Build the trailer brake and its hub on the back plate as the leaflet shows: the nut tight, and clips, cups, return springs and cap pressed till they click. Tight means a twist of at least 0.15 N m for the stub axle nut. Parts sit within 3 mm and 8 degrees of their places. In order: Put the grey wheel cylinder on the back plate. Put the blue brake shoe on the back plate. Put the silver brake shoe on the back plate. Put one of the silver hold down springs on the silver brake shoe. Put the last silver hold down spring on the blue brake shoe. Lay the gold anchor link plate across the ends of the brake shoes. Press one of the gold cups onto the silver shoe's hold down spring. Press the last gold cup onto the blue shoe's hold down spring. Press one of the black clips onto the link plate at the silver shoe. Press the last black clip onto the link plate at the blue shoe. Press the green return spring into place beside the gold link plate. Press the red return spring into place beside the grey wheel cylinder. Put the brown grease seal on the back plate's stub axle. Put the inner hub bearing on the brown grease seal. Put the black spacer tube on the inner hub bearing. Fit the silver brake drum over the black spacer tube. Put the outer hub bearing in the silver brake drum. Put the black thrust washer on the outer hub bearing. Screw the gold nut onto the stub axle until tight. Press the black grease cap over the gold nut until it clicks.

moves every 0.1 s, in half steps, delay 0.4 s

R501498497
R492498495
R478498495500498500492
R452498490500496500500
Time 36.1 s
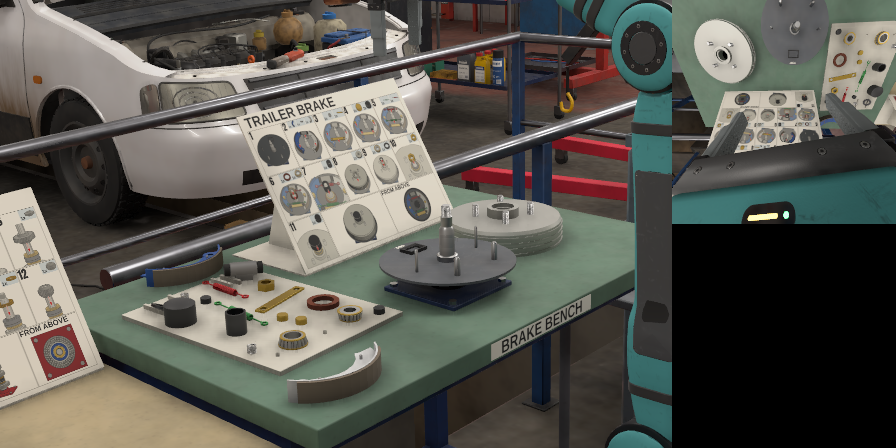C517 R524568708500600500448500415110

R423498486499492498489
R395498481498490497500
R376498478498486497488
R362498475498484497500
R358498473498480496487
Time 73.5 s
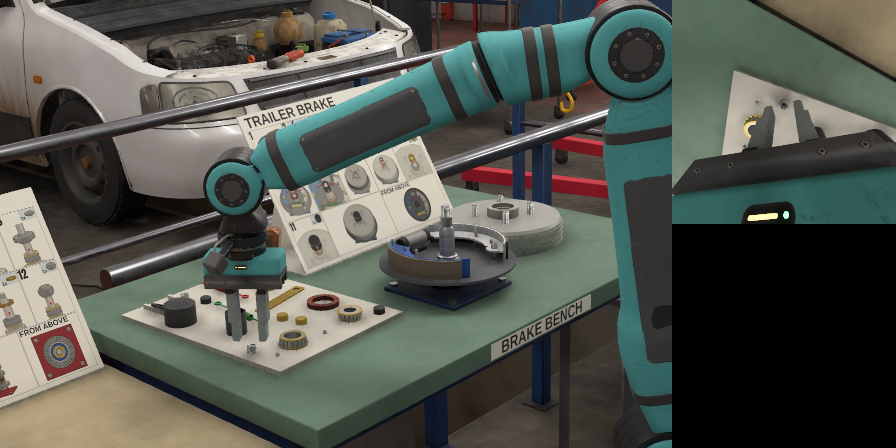C517 R464658620500600500401500515028

R502498500502500500483
R502498500
hold
hold
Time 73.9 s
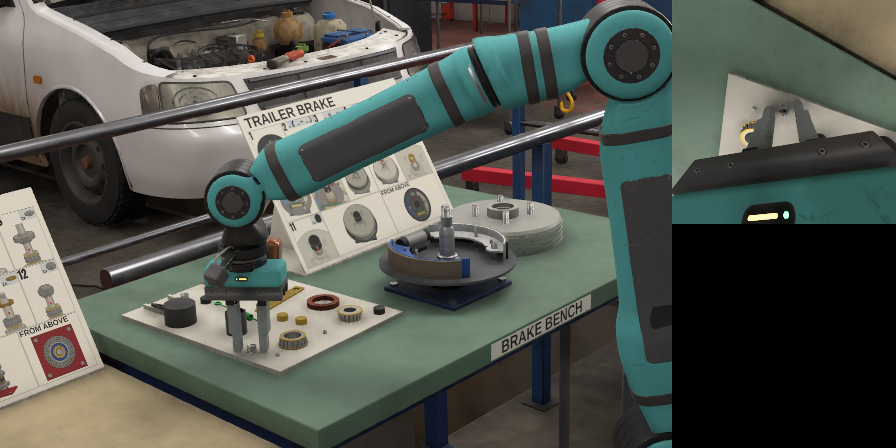C517 R464660620500600500401500515028

R502496502
R502482502500500500496
R502464502498500500505
R502432500
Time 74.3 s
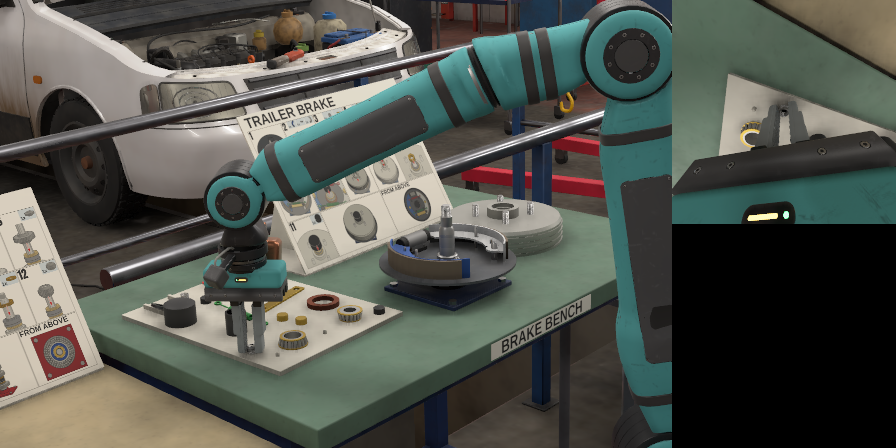C517 R464660619500600500401500515014

R502404500
R502378500500502502500
R504362501500504502500
R516356510500508500500
R530358521500510500500
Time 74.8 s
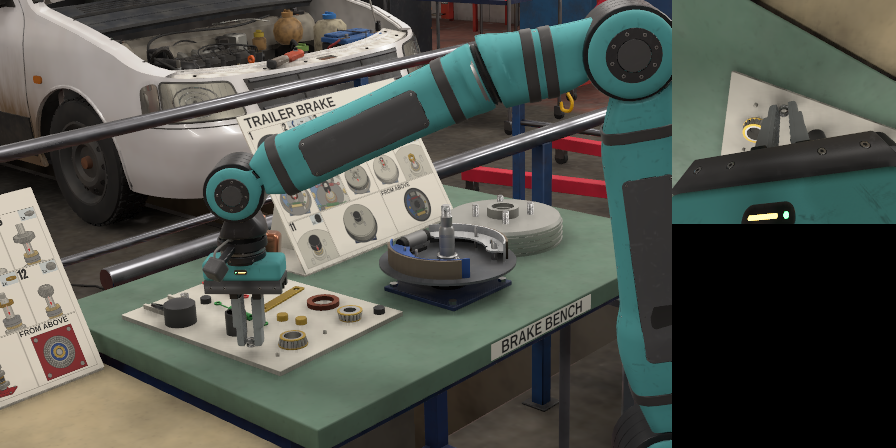C517 R464656620500600500401500515014

R556380543500514500500
R579408564500516500500
R601444581500518500500
R611470591500520498500
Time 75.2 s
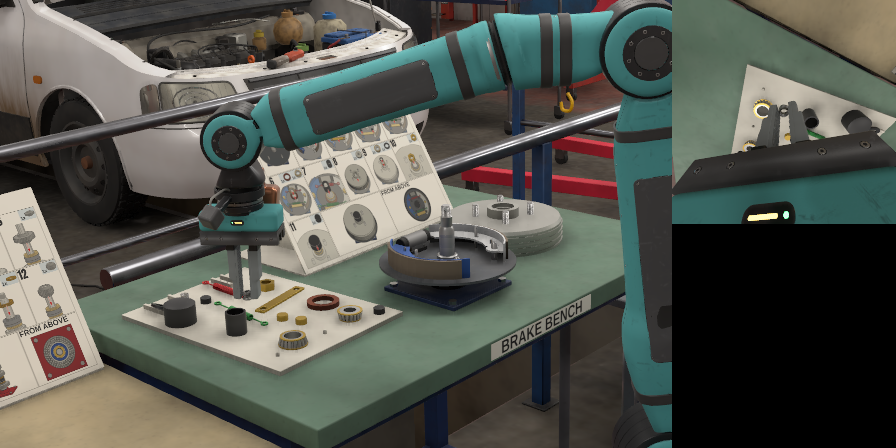C517 R464634620500600500402500518014

R617488594501522498500
R619496595501524498500
R621498596502524499500
R622498597502524499500
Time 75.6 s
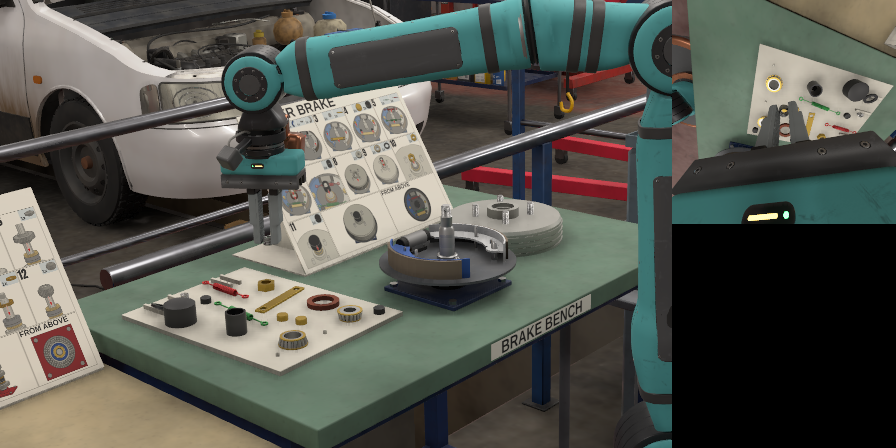C517 R476620630499600500403499526014

R622500596502524499500
R620500596502526499500
R620500596502526499500
R621500595502524499500
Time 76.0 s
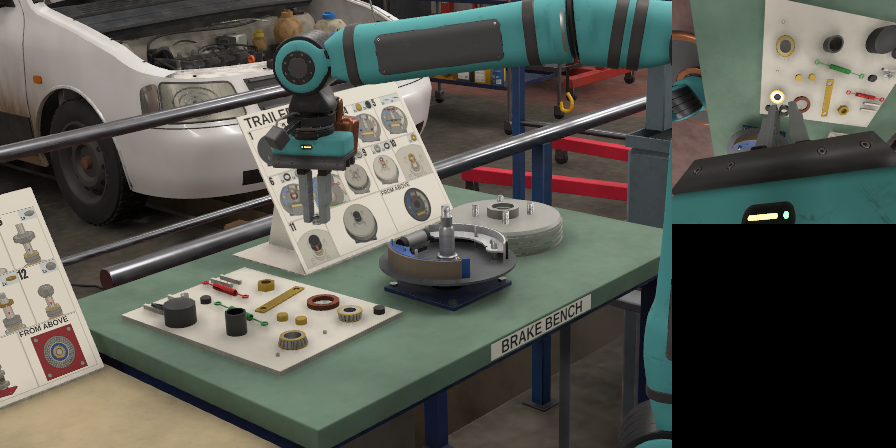C517 R492619643500600499407500537014

R621500597502524499500
R622500597502524499500
R620500596502524499500
R621500596503522498500
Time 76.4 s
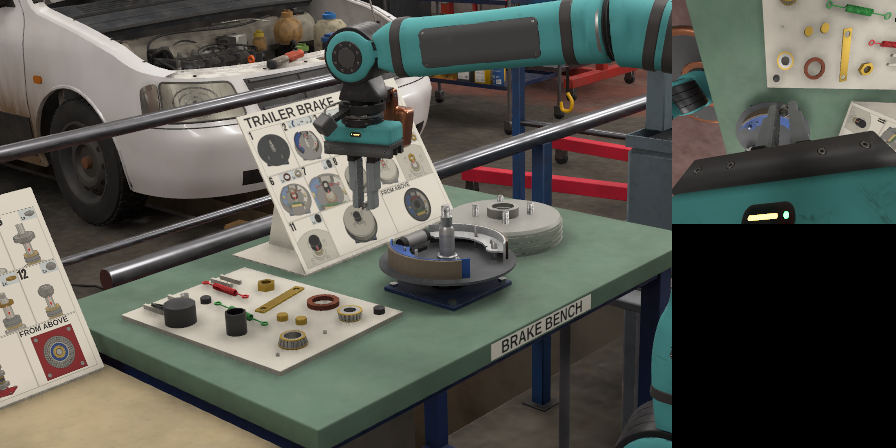C517 R512619660499600499414500550014

R622500596503520498500
R619504595503518498500
R607528585500516497500
R590556572500514497500
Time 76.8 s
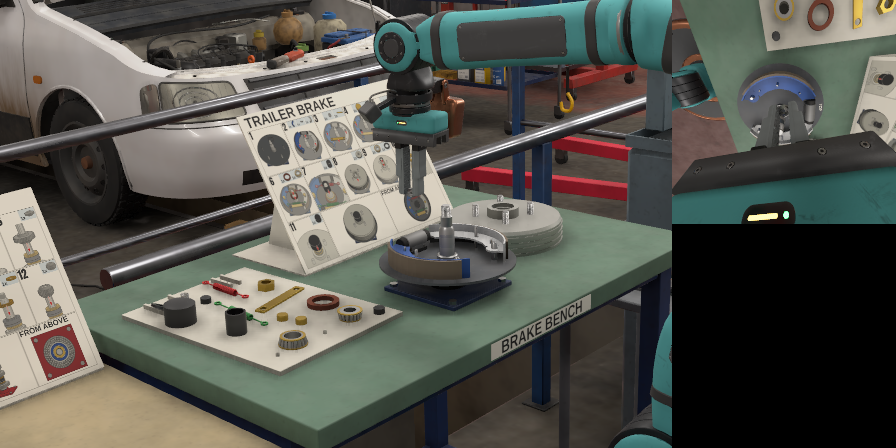C517 R530619675499600499421500561014

R560580548501510499500
R535590528501508499500
R515580510
R506562503
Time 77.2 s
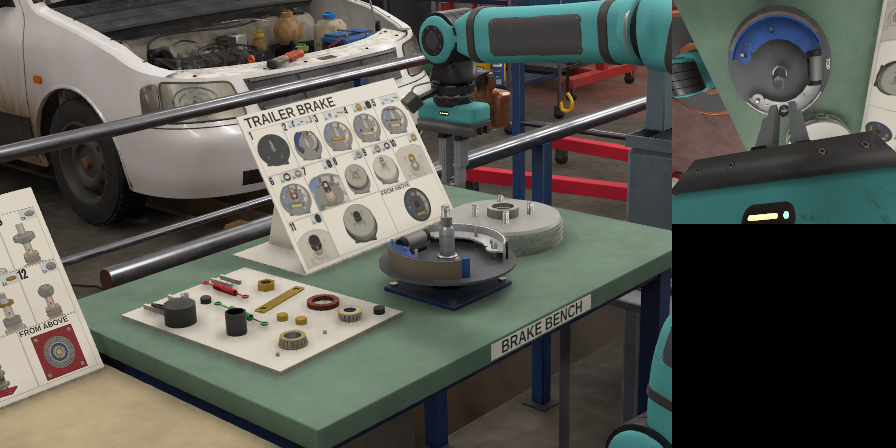C517 R548621689499600499427500568014

R503538500
hold
hold
R501500499
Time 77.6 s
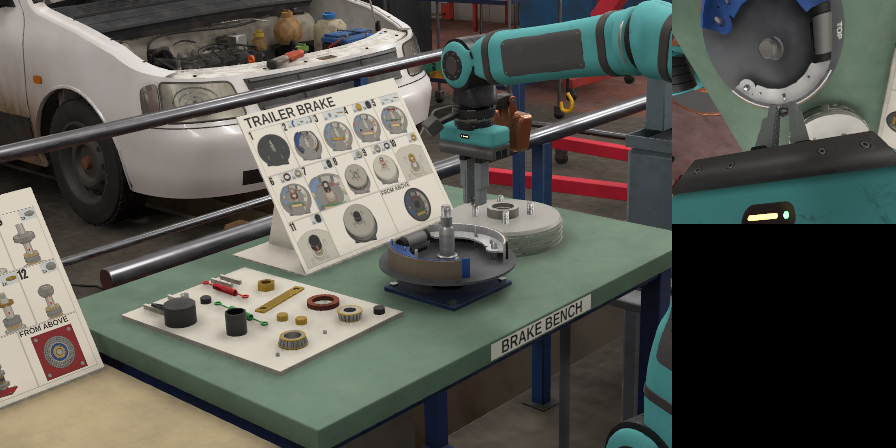C517 R553633693500600499430500571014

hold
hold
R501500499503500497500
R500502497506500494500
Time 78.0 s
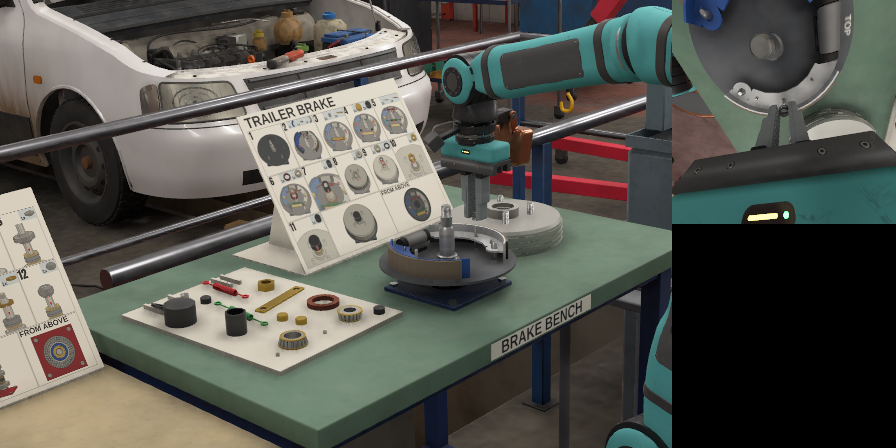C517 R554638694500600500430500571014

R499504496507500493500
R497504494
R497506494
R499510496
R500512497
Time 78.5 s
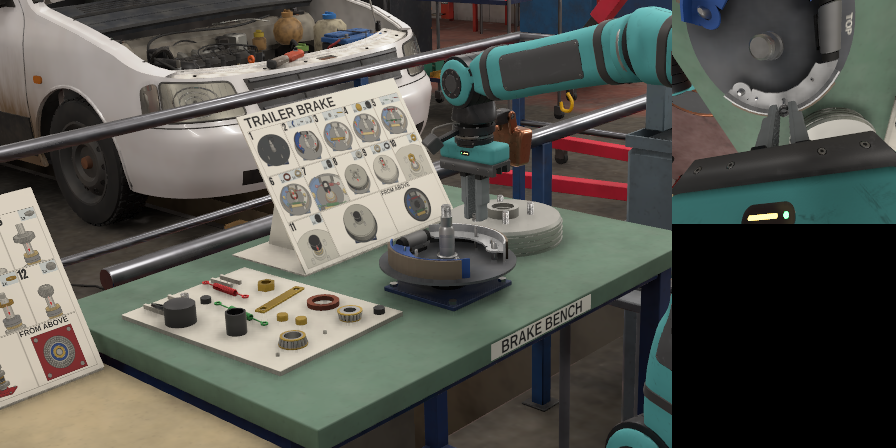C517 R554638693501600501430500572014

R500514497
R500514497
R501514499
R501516499
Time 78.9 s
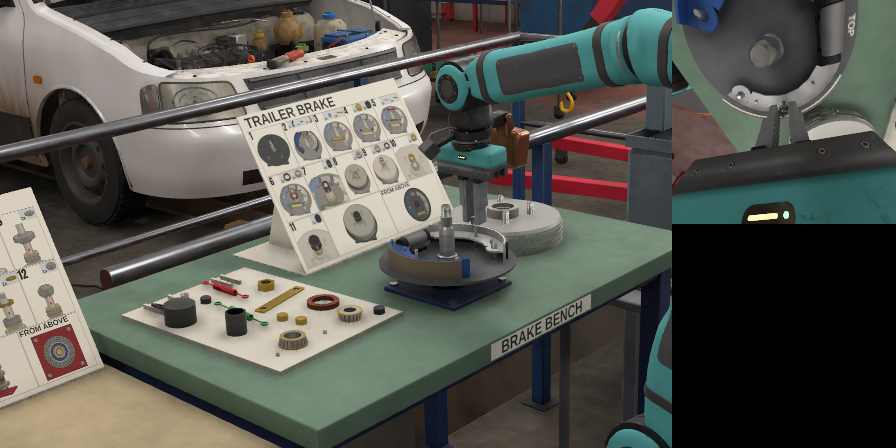C517 R553639693503600503430500572014

R500514497
R500512497
R500510497
R500508497
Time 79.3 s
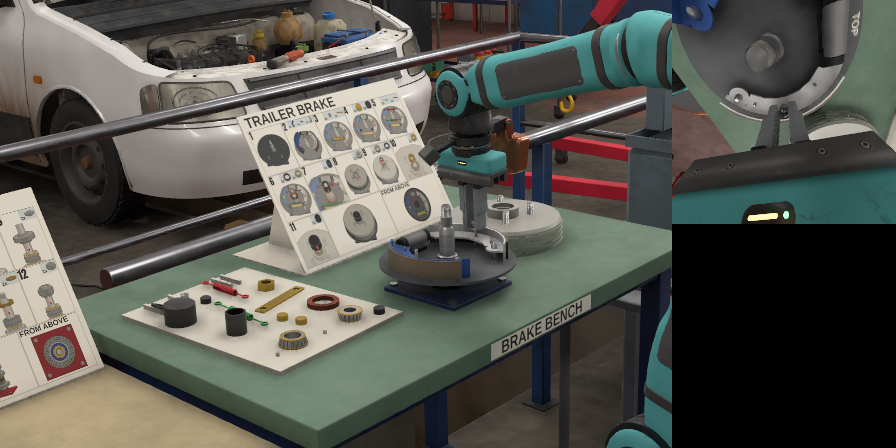C517 R553642693503600503430500572014

hold
hold
hold
hold
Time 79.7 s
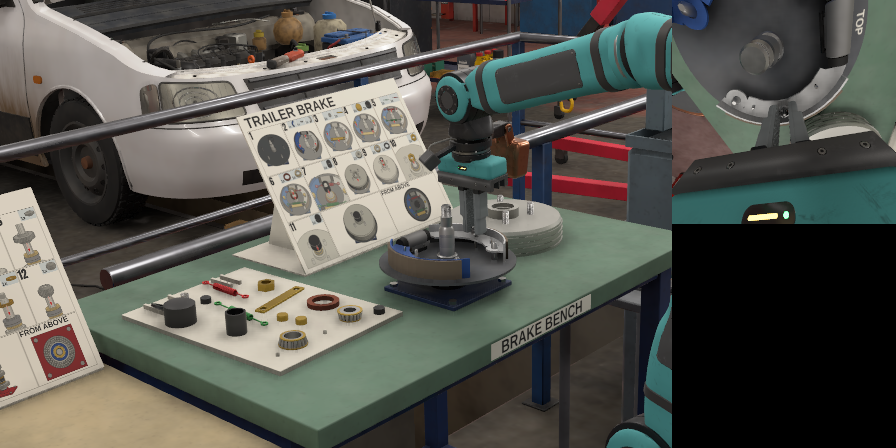C517 R553644693503600503430500572014

R501498499
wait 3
R501498499500500500510
R500498497500500500507
hold
hold
R501492499
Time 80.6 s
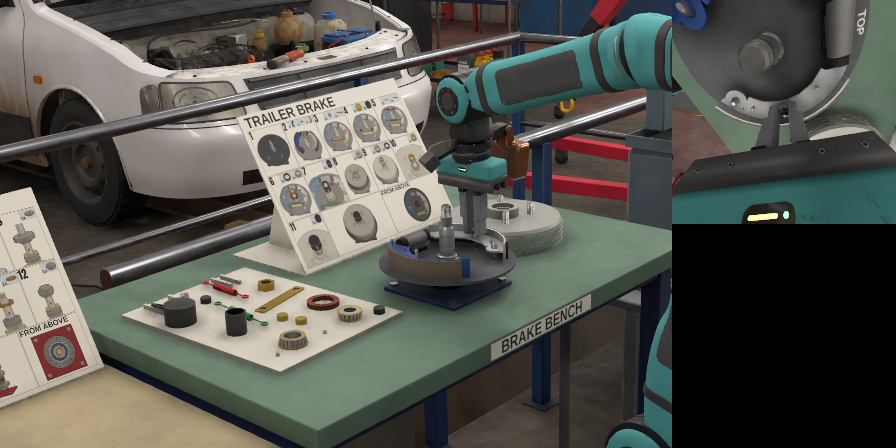C517 R553644693503600503430500571014

R501480499
R493460499
R475438503
R446430509
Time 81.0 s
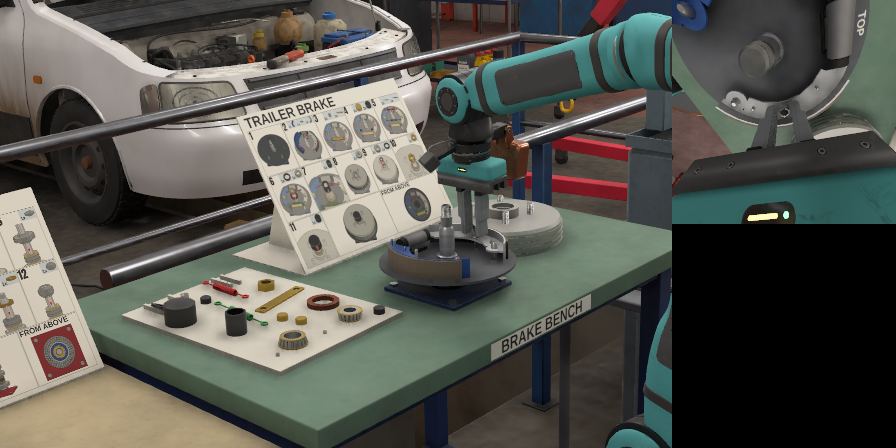C517 R553644693503600503430500571021

R411446516
R380468522
R362486521
R353494515
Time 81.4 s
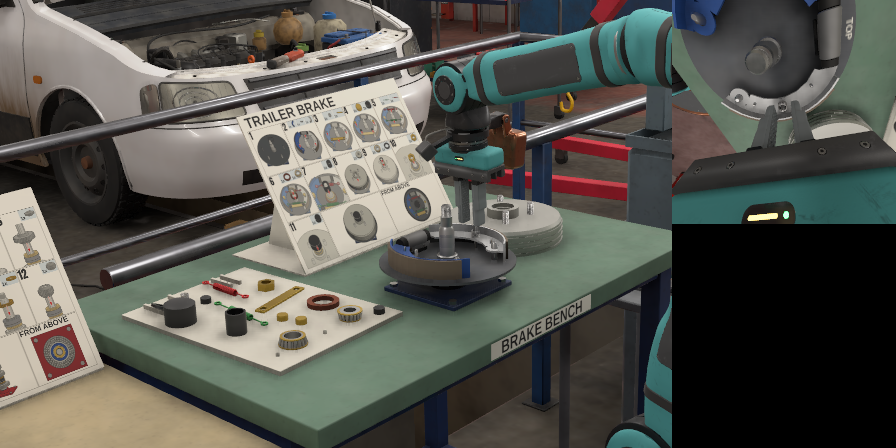C517 R550637693503600503430500571021

R349496505499500504500
R347498495
R347498484
R348498477
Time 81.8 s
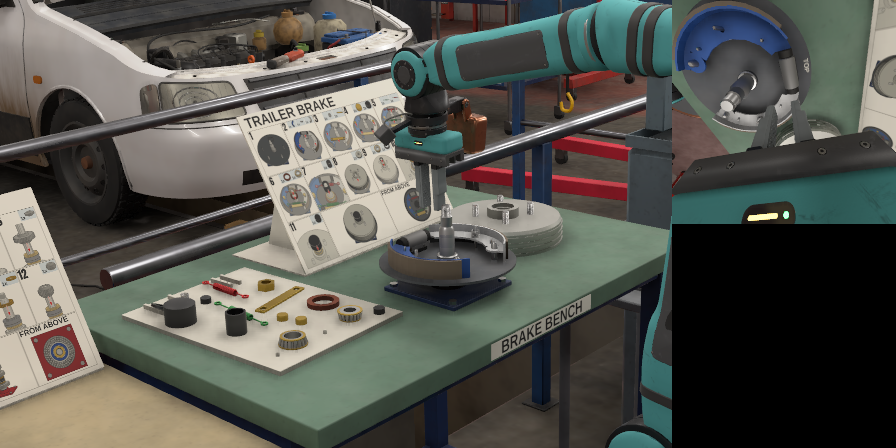C517 R530633697504600503430501572021

R348498472497500503500
R350498467
R350498462
R350498459
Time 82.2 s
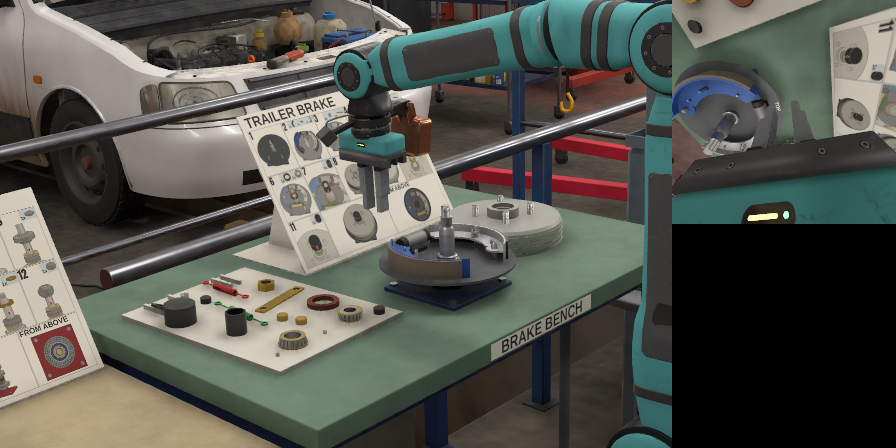C517 R509633696503600503430500571021

R351498457499500504500
R353498456
R353498456
R354500455497500503500
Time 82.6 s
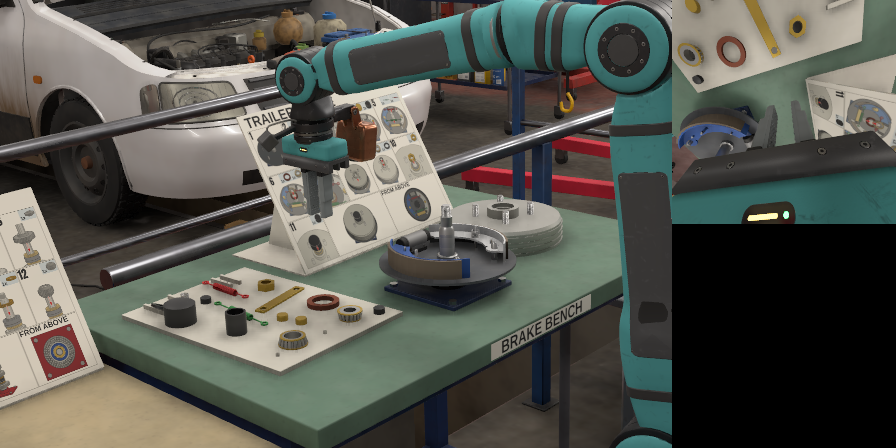C517 R486633692503600502430500572021

R354506455
R360520458
R372546462
R394570468499500504500
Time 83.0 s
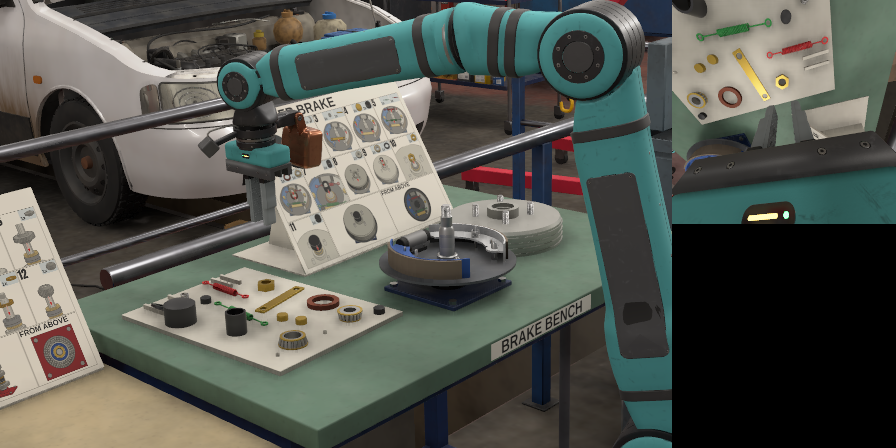C517 R460633684502600502430500572021

R426586478
R457586486
R482574493
R493552496
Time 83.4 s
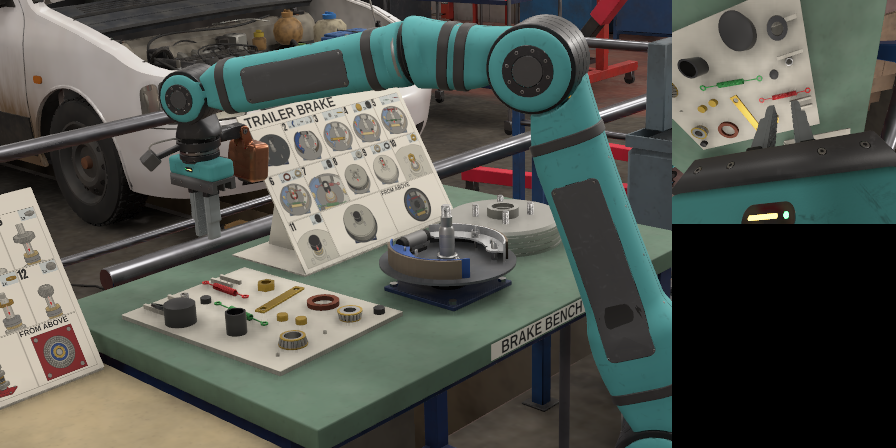C517 R439638678501600501430500571021

R499530499
hold
hold
hold
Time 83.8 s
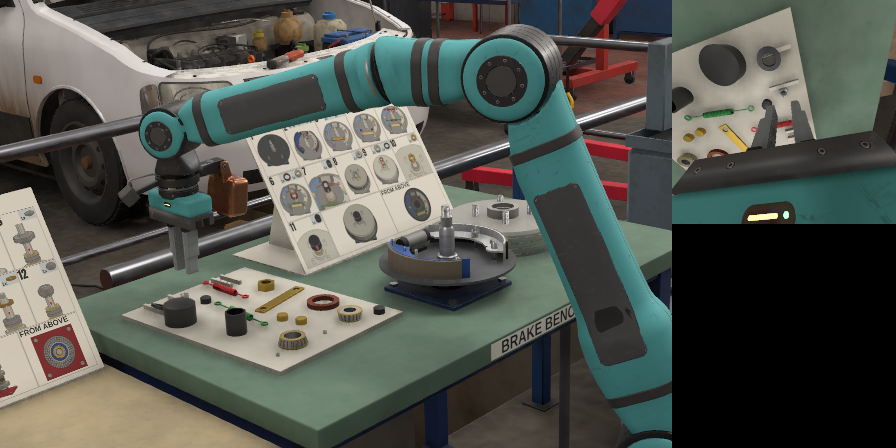C517 R434650676500600500430500571021

hold
R503506500
R503516500
R503528500
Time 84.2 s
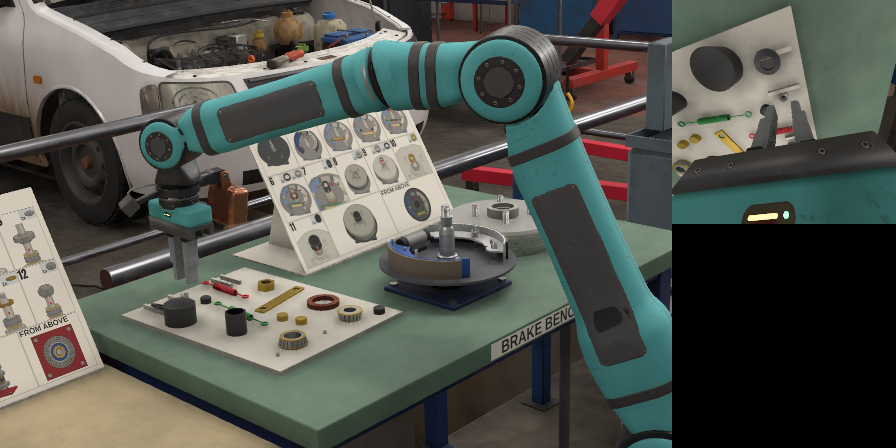C517 R433653676500600500430500571021

R503536500
R503534500
R503526500
R501514499
hold
